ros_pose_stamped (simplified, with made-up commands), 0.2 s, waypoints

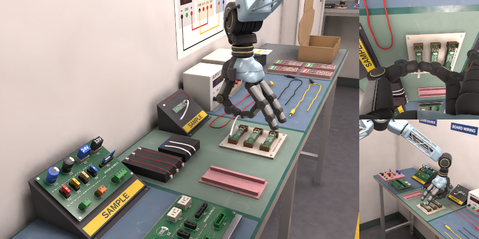R 817 -219 66, -4 9 -100, -100 6 5, 0, tips 0 -12 158, 30 110 168, 0 8 161, -30 111 168. Camera 477 637 507, 49 -75 -44, -85 -52 -5
pose: {position: {x: 0.8172, y: -0.2186, z: 0.0658}, orientation: {x: -0.684, y: 0.728, z: 0.045, w: 0.015}}
gripper: {position: 0.0000}
thumb: {thumb_x: 0.0000, thumb_y: -0.0125, thumb_z: 0.1582}
index: {index_x: 0.0303, index_y: 0.1102, index_z: 0.1680}
middle: {middle_x: 0.0000, middle_y: 0.0083, middle_z: 0.1607}
ring: {ring_x: -0.0303, ring_y: 0.1105, ring_z: 0.1678}

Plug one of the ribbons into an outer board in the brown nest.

pose: {position: {x: 0.8135, y: -0.2261, z: 0.0464}, orientation: {x: -0.708, y: 0.705, z: 0.043, w: 0.017}}
thumb: {thumb_x: 0.0000, thumb_y: -0.0102, thumb_z: 0.1571}
index: {index_x: 0.0303, index_y: 0.1107, index_z: 0.1677}
middle: {middle_x: 0.0000, middle_y: 0.0041, middle_z: 0.1583}
ring: {ring_x: -0.0303, ring_y: 0.1101, ring_z: 0.1681}
